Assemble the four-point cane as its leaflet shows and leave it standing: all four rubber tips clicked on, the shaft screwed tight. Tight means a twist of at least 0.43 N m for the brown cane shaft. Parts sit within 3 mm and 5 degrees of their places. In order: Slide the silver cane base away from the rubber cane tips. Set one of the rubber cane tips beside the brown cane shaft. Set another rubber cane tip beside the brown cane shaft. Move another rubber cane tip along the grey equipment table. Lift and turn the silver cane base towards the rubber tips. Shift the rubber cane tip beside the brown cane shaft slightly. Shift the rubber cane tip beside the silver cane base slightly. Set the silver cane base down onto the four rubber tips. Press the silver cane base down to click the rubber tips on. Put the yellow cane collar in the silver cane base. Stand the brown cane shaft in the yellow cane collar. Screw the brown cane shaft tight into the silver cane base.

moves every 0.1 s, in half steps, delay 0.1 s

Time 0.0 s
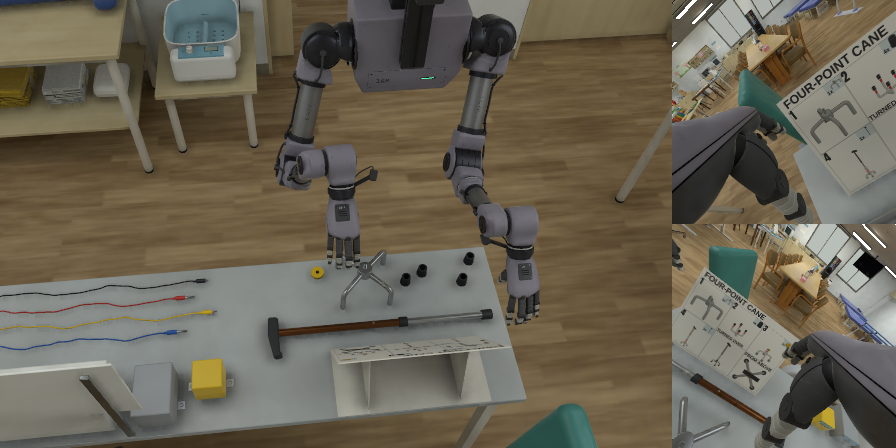C555 R514827456500600500510500401096t515488623i526605624m505606625r484606622l460602603e477838524 L614854432500600500490500599096t515512623i526395624m505394625r484394622l460398603e594835528

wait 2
R502500500500500498500
R508502502500500494500
R512502503501500490500
R516502505503500486500
R522504507503500482500
R527504508505500480500
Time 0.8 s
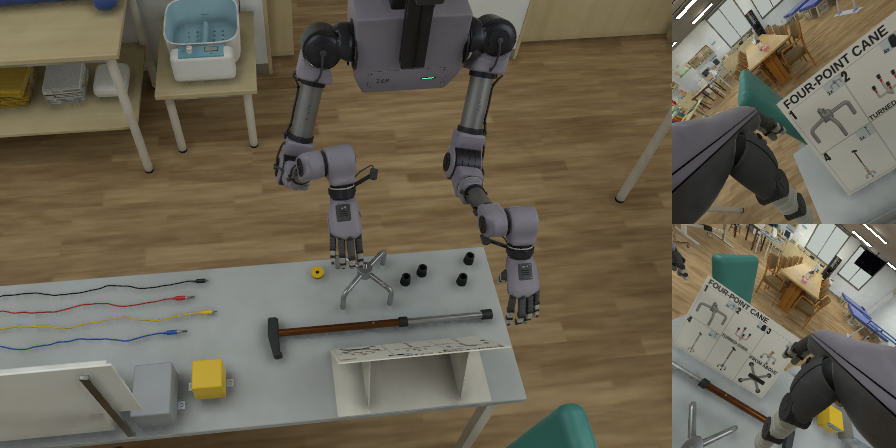C555 R517828457509600501511500401096t515488623i526605624m505606625r484606622l460602603e476838525 L614854432500600500490500599096t515512623i526395624m505394625r484394622l460398603e594835528

R531502512506502474500
R535500514508502469500
R537498518510502465500
R539494520514504461500
R541490521517504457500
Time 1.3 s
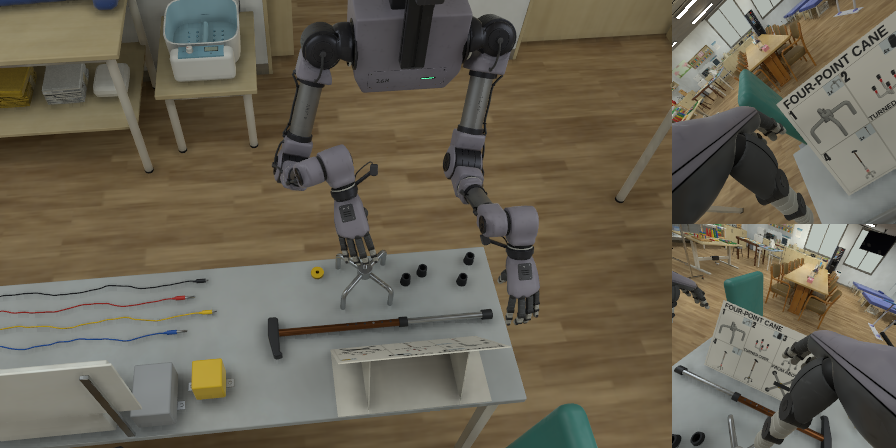C555 R527827461535593508509505401096t515488623i526605624m505606625r484606622l460602603e474839528 L614854432500600500490500599096t515512623i526395624m505394625r484394622l460398603e594835528

R544486525521506451500
R542480529527508448500
R538472532533508444500
R534462530536508440500
R526456528544510437500
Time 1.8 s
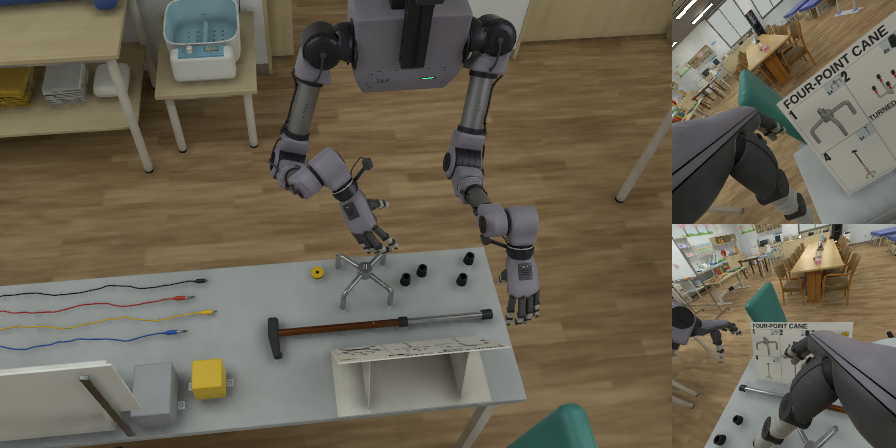C555 R540821469574563524510524404096t515488623i526605624m505606625r484606622l460602603e471841533 L614854432500600500490500599096t515512623i526395624m505394625r484394622l460398603e594835528

R518448525552512437500
R509442519558512434500
R497436514564512432500
R482434505570510432500
R468434494578508429500
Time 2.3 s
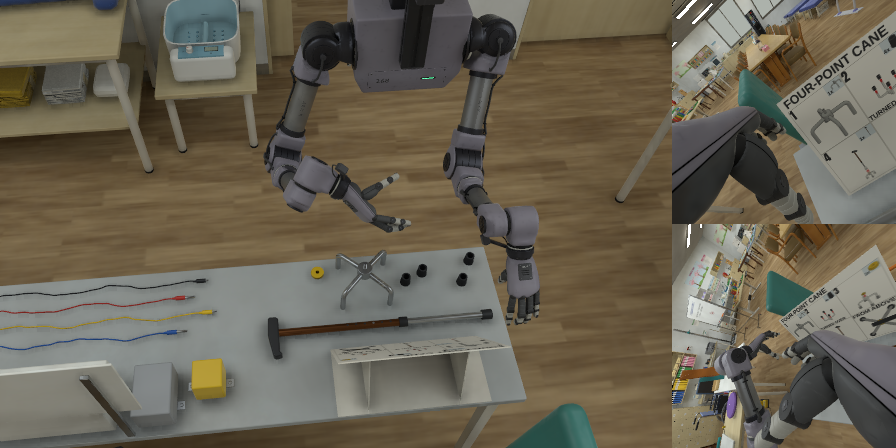C555 R543802475596493529527561425096t515488623i526605624m505606625r484606622l460602603e467842539 L614854432500600500490500599096t515512623i526395624m505394625r484394622l460398603e594835528

R453438481586506427500
R436444468591504424500
R421456457595502424500
R408470446599498424500
R398486436603494419500
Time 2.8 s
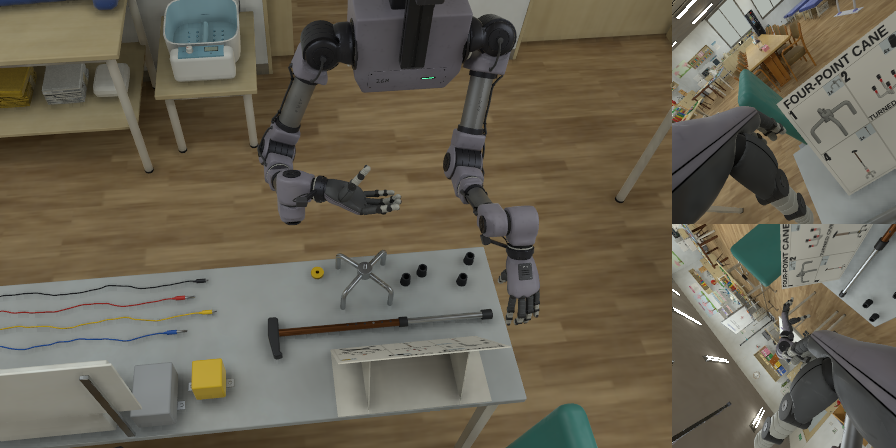C555 R525785465566426487572567482096t515488623i526605624m505606625r484606622l460602603e462842547 L614854432500600500490500599096t515512623i526395624m505394625r484394622l460398603e594835528

R387506429607492415500
R385528429605488413500
R381548429604486407500
R386566437602484403500
R392580447600484402500
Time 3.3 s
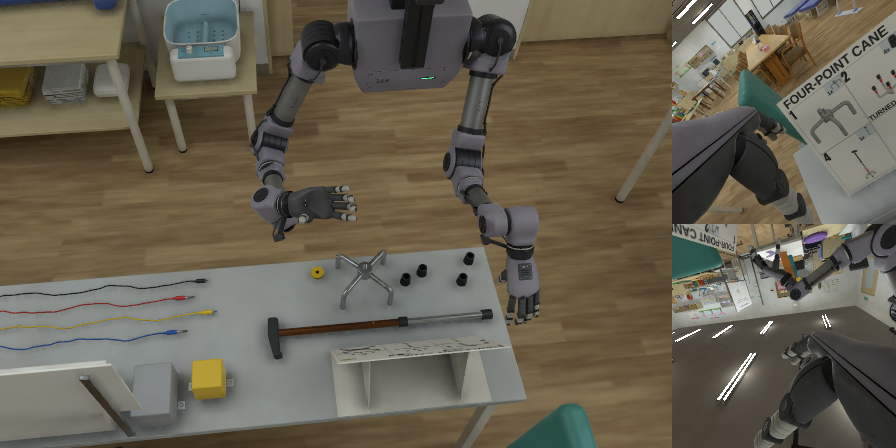C555 R496789446518437424597498525096t515488623i526605624m505606625r484606622l460602603e457841553 L614854432500600500490500599096t515512623i526395624m505394625r484394622l460398603e594835528

R403590456598482398500
R422594469592480396500
R441596478589480390500
R463592486583480389500
R486584493577478389500
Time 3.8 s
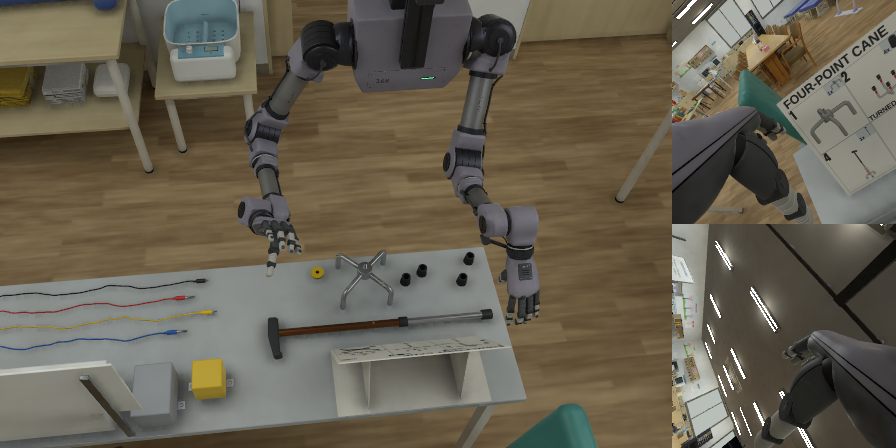C555 R472816434512512401543410494096t515488623i526605624m505606625r484606622l460602603e452839562 L614854432500600500490500599096t515512623i526395624m505394625r484394622l460398603e594835528

R508574494571476385500
R526562492565476388500
R543550487559476392500
R557538484556474400500
R577526479553470417500
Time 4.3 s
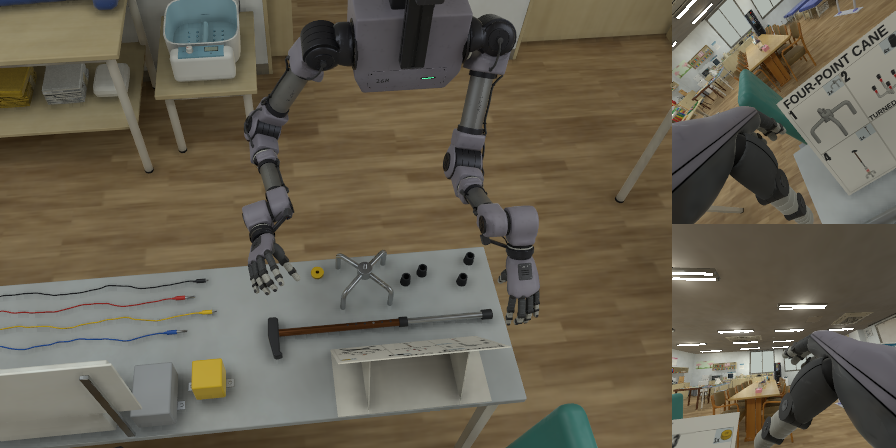C555 R479836433567529431456441432096t515488623i526605624m505606625r484606622l460602603e454840563 L614854432500600500490500599096t515512623i526395624m505394625r484394622l460398603e594835528

R595514476543464449500
R603506480526460492500
R589500488504460532500
R570500496489462549500
R552502499479464555500
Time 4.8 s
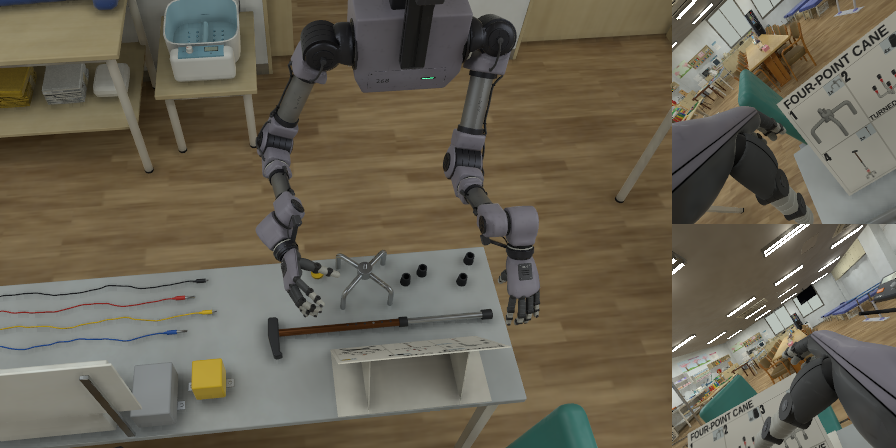C555 R504838430588531465474469408096t515488623i526605624m505606625r484606622l460602603e463843549 L614854432500600500490500599096t515512623i526395624m505394625r484394622l460398603e594835528

R538504500473468554500
R528502500473470550500
R524502501473472548500
R520500501473472544500
R518500503472472540500
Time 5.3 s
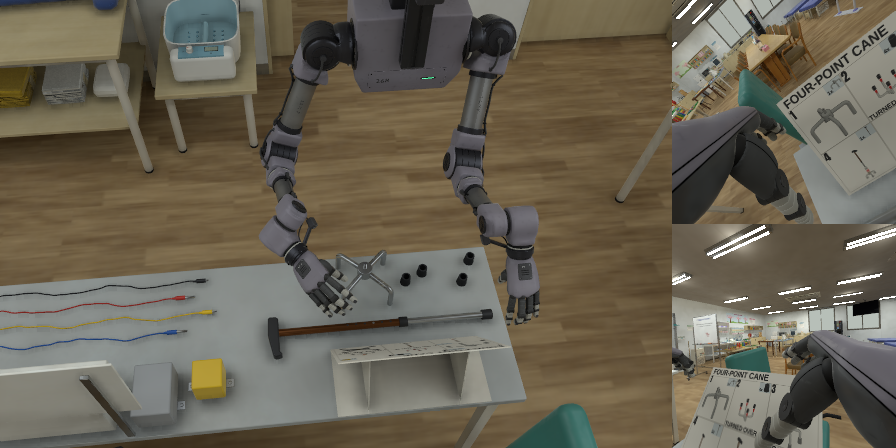C555 R513840431575562477519447418096t515488623i526605624m505606625r484606622l460602603e466842540 L614854432500600500490500599096t515512623i526395624m505394625r484394622l460398603e594835528

R514500503474474534500
R512500501476476530500
R510498501478476527500
R508496502478478525500
R506496502481482521500
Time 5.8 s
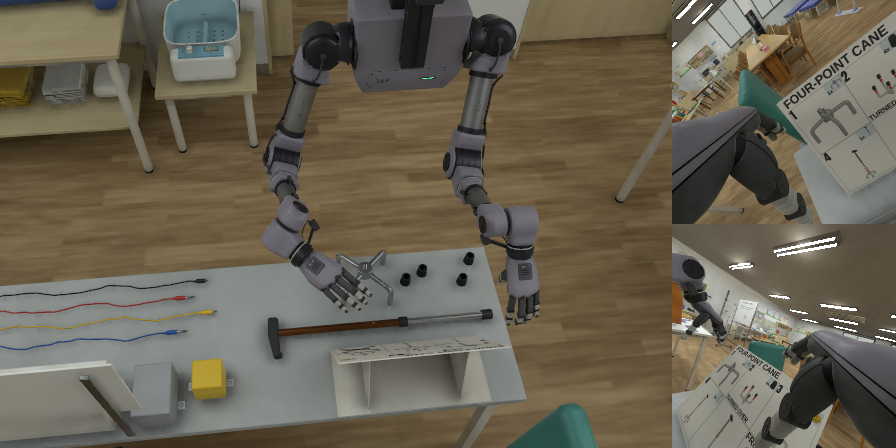C555 R516841431560577476553440440096t515488623i526605624m505606625r484606622l460602603e468840533 L614854432500600500490500599096t515512623i526395624m505394625r484394622l460398603e594835528

R504498502483484517500
R504498502485484515500
R502498502489486513500
R502496500491490509500
R502498500494494506500
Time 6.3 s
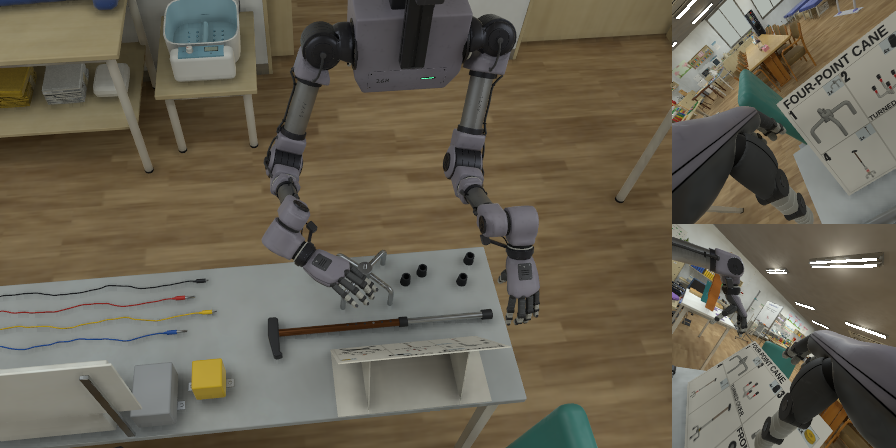C555 R517840432552581473569442457096t515488623i526605624m505606625r484606622l460602603e469839530 L614854432500600500490500599096t515512623i526395624m505394625r484394622l460398603e594835528

R502500502496496504500
hold
hold
hold
B498496496
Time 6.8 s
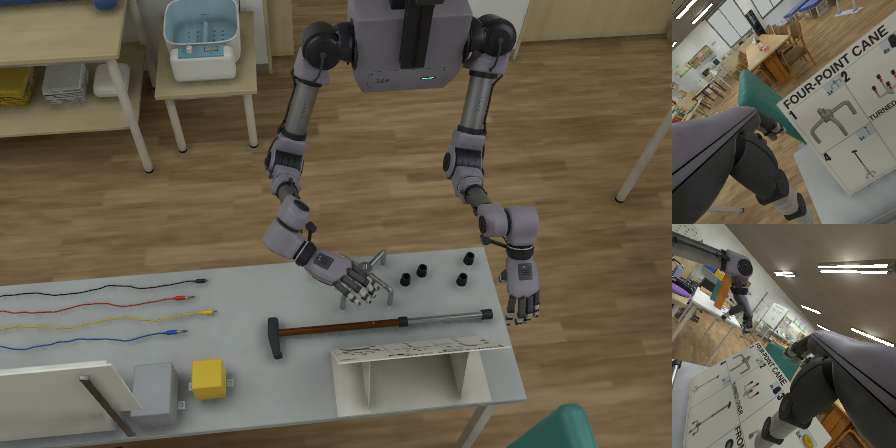C555 R517840432550582472571443460096t515488623i526605624m505606625r484606622l460602603e470839530 L614854432500600500490500599096t515512623i526395624m505394625r484394622l460398603e594835528

B493487484
B485475468
R490500503 B478464454
B472455443
B468450437
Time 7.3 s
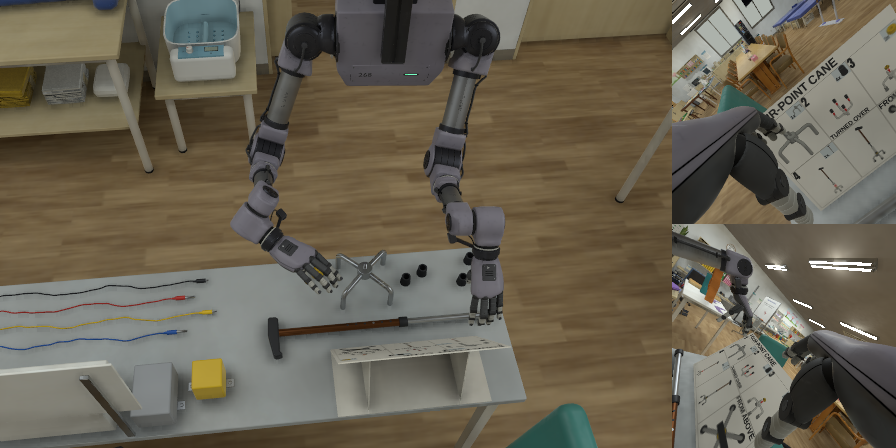C555 R489840442547582467567442453096t515488623i526605624m505606625r484606622l460602603e456839541 L585854432500600500501500600096t515512623i526395624m505394625r484394622l460398603e579835529

B467449435
B468451436
B471455441
B477464453
B484473465
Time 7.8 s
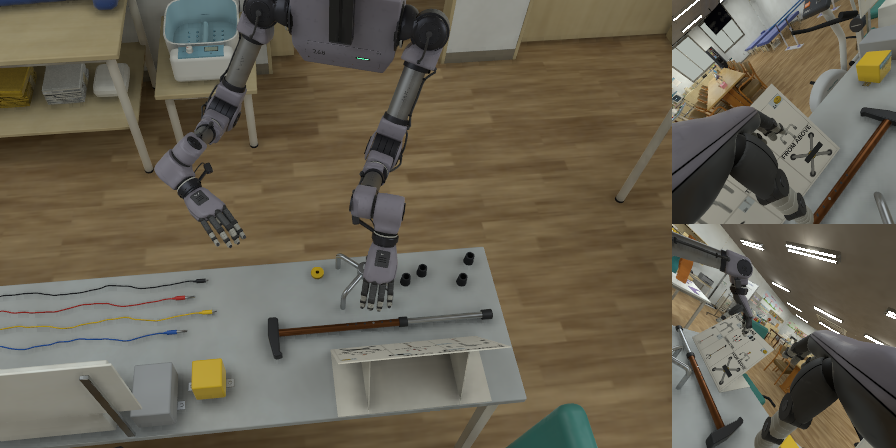C555 R432840475538582457554443439096t515488623i526605624m505606625r484606622l460602603e422839580 L523854443500600500523500597096t515512623i526395624m505394625r484394622l460398603e540835539

B492485481
hold
hold
hold
hold
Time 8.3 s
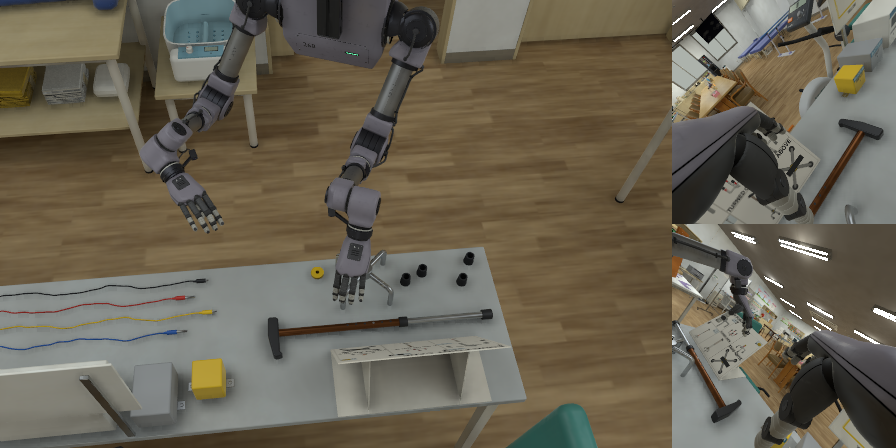C555 R422840483536582455551442436096t515488623i526605624m505606625r484606622l460602603e415839592 L512854447500600500528500596096t515512623i526395624m505394625r484394622l460398603e529835544

hold
hold
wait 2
Lr501508501l500501501
Lr503538496l504520506
Lr505562470l511551497
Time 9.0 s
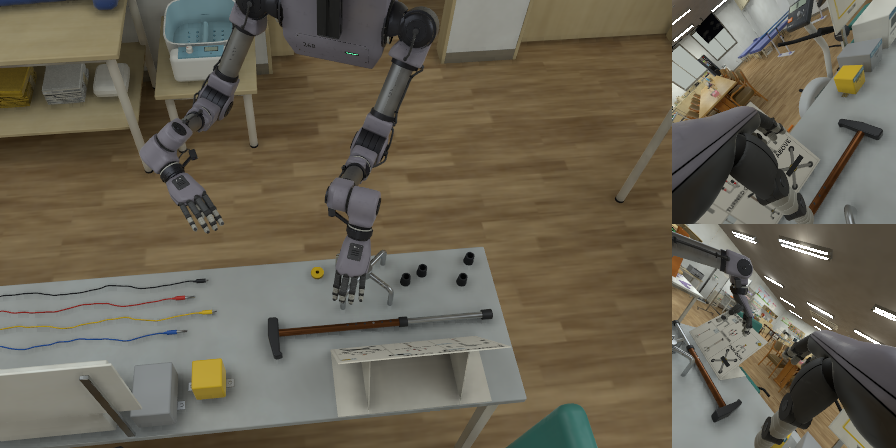C555 R422840483536582455551442436096t515488623i526605624m505606625r484606622l460602603e415839592 L512854447500600500528500596096t515512623i526395624m505394625r484396622l460398603e529835544

Lr504553450l512561470
Lr501526455l507540452
Lr500505474l502514464
Lr500500491l500500485
Lr500499495l500500495
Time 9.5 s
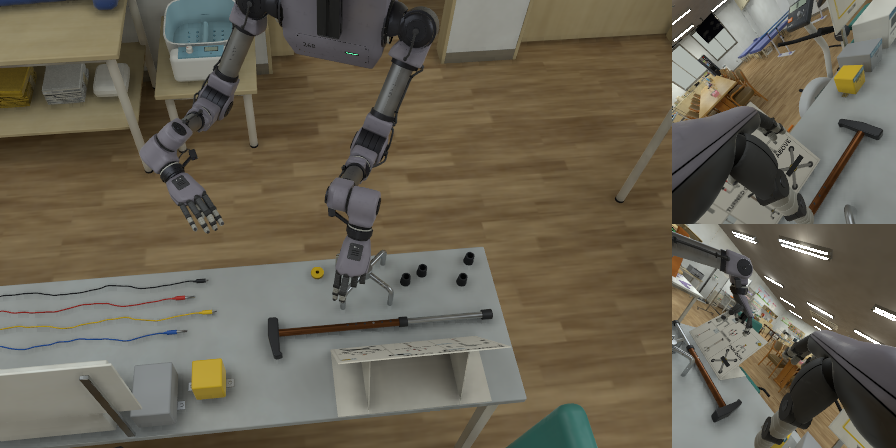C555 R422840483536582455551442436096t515488623i526605624m505606625r484606622l460602603e415839592 L512854447500600500528500596096t515512623i526395624m505394625r489461569l473464564e529835544

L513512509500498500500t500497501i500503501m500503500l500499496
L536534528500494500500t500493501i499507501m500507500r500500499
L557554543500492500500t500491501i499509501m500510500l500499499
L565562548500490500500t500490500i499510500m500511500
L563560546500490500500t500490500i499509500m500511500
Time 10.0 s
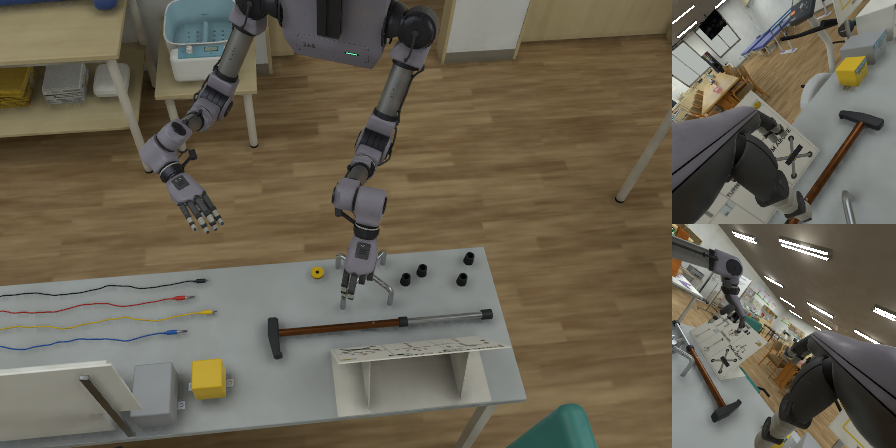C555 R422840483536582455551443436096t515488623i526605624m505606625r484606622l460602603e415839592 L520862453500600500524500597086t515504624i525403626m505402625r489460566l473462559e537842553

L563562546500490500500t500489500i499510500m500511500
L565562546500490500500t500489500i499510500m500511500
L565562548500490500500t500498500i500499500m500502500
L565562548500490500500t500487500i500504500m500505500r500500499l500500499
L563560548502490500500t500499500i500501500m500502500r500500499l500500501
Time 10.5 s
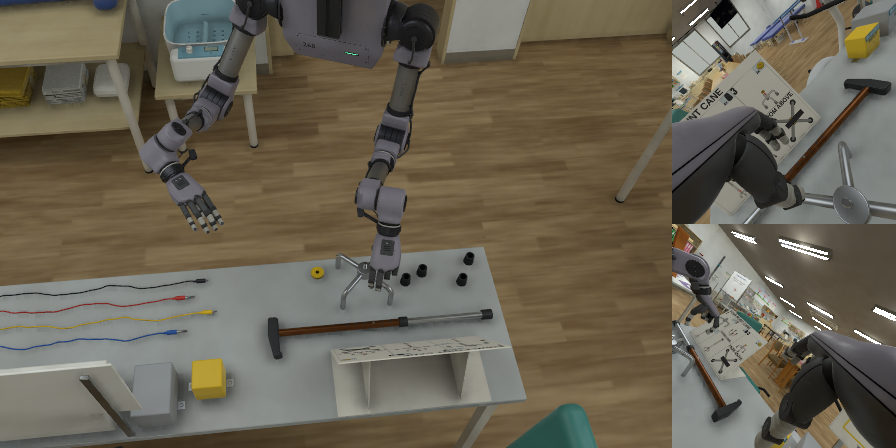C555 R422840483536582455551442436096t515488623i526605624m505606625r484606622l460602603e415839592 L537879466500600500514500599062t515491624i524414626m505416625r489460566l473462559e552849569

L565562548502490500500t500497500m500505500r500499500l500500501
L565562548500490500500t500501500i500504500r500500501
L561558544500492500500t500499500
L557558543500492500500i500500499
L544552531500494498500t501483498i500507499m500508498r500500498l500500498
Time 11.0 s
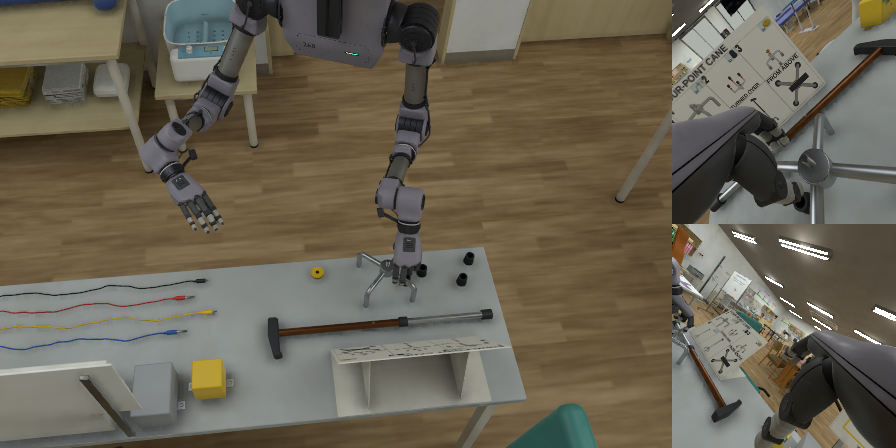C555 R422840483536582455551442436096t515488623i526605624m505606625r484606622l460602603e415839592 L553893477500600500506500600052t515487624i524419626m505420625r489460566l473462560e566850581

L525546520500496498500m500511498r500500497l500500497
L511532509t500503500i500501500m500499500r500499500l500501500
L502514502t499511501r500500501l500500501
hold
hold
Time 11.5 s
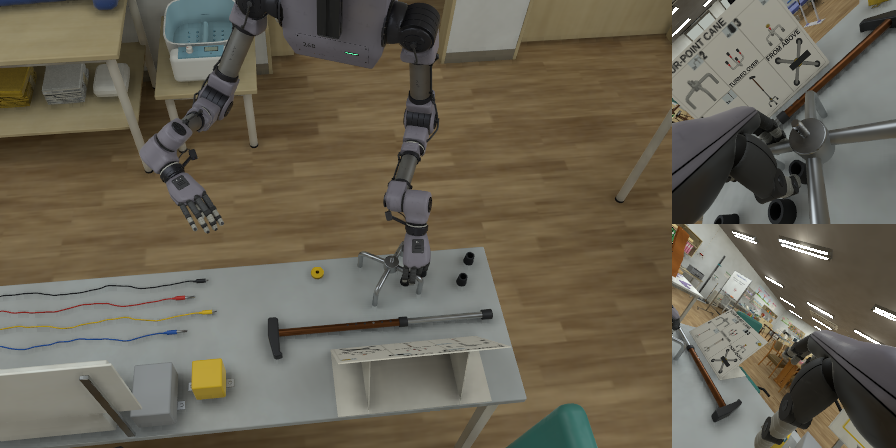C555 R422840483536582455551443436096t515488623i526605624m505606625r484606622l460602603e415839592 L559903482500600500503500600044t515481624i523422625m505422625r489459565l473463559e571850587

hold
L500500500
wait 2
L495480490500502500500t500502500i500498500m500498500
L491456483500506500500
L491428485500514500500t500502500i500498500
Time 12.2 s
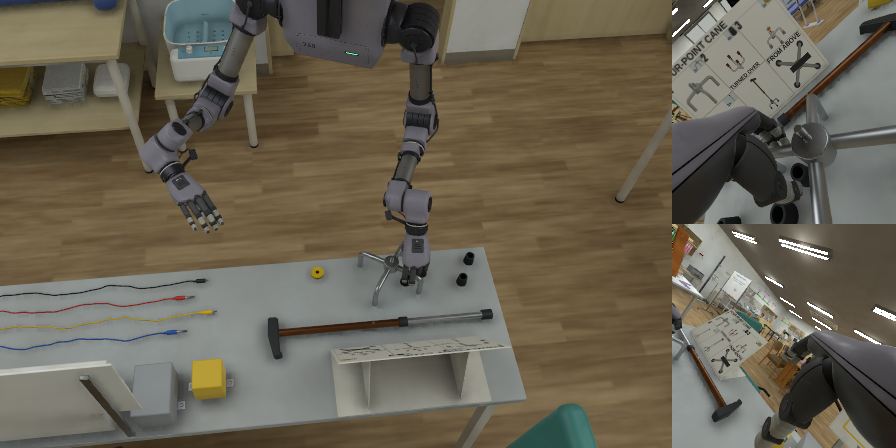C555 R422840483536582455551443436096t515488623i526605624m505606625r484606622l460602603e415839592 L558900481500600500504500600051t515486624i523420625m505419625r489460566l473462559e571850586

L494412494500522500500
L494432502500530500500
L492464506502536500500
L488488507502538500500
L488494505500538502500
